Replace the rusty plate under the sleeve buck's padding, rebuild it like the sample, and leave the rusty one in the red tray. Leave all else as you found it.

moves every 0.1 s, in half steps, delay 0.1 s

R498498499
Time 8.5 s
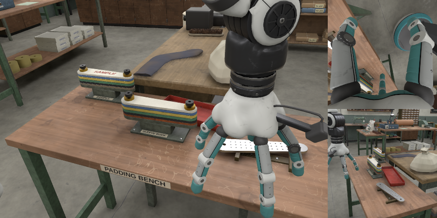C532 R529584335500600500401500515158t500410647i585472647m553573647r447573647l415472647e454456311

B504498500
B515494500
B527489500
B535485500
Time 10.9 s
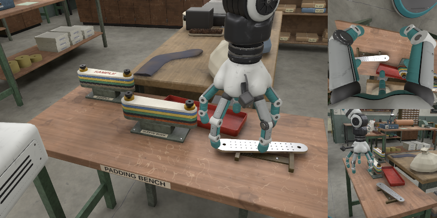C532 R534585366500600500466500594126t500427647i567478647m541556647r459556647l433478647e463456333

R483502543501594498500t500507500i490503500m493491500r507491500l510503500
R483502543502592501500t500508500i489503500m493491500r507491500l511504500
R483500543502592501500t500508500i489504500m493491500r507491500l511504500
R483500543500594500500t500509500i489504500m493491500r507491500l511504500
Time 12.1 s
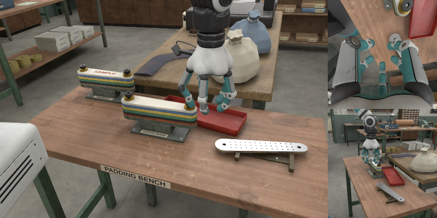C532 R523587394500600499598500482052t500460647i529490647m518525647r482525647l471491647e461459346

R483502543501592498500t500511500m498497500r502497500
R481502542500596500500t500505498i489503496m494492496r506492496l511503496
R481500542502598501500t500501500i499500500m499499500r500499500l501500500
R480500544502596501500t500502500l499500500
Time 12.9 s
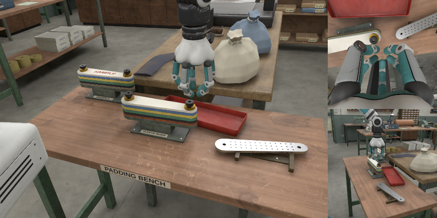C532 R515588414500600500496500400029t500474645i520493645m512517645r488517645l480494645e459463355

R485500533501576498500i504499501
R489500524502556501500
R494498513502532501500
hold
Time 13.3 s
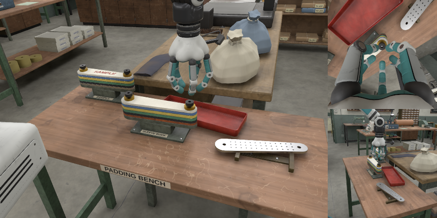C532 R513589421500600500448500414038t500473647i525492647m516522647r484522646l475492647e458466359

hold
R499498497500500500500
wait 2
R499506497
R499514497
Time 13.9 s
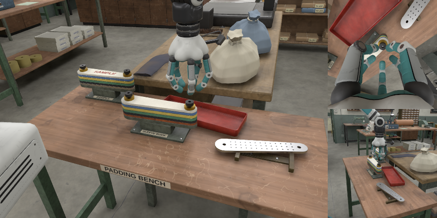C532 R513589421500600500446500416038t500473647i526492647m516522647r484522646l475492647e458466359

R501530498
R501542498
R501542498
R499532497
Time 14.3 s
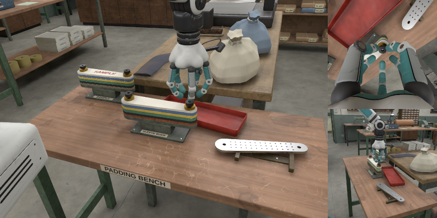C532 R513595421500600500447500415038t500473647i526492647m516522647r484522646l475492647e460469361

R499522497
R499514497
R498506499
R498500499
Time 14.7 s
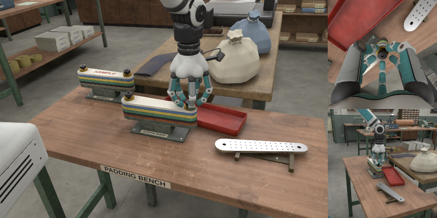C532 R513601421500600500447500415038t500473647i526492647m516522647r484522646l475492647e462471363

hold
hold
R501498498
Rt500501500i499501500m499499500r501499500l502500500
Rt500505500i495502500m497496500r503496500l505501500
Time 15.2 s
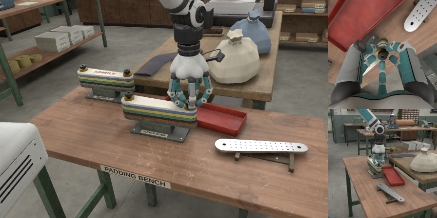C532 R513601421500600500447500415038t500473647i526492647m516522647r484522646l475492647e462472363

Rt500508500i492503500m495493500r505494500l508503500
Rt500510500i490503500m494492500r506492500l505502500
R498500499500498500500t500505500i494501500m497495500r503496500l506502500
R498500499500496500500t500504500i495501500m497496500r503495500l505501500
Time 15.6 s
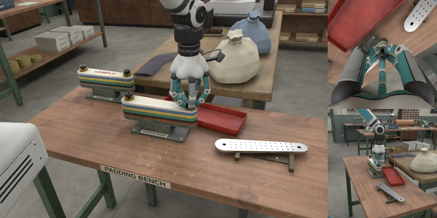C532 R513601421500600500447500415023t500481647i518494647m511516647r488516647l481494647e462472363

R498500499500492500500t500510494i485505491m491488491r509487491l515505491
R499500497500474500500t500521486i471510478m482475478r518475478l528509478
R499500497500452500500t500525482i467511472m480472472r521472472l532511473
R498500499501428498500t500523484i468510474m482472475r522474474l531511475
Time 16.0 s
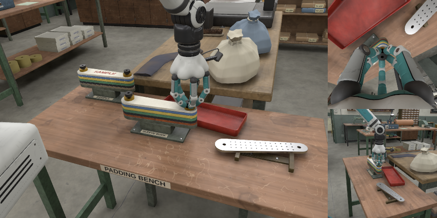C532 R513601421500600500459500409019t500483646i517496647m509514646r488514646l484494646e462472363

R498498499501408498500t500527480i464511468m480469469r525471468l536513469
R499498497500400500500t500528479i462512465m478467466r527470466l538512466
R499498497499398502500
R499498497500396500500l538511466
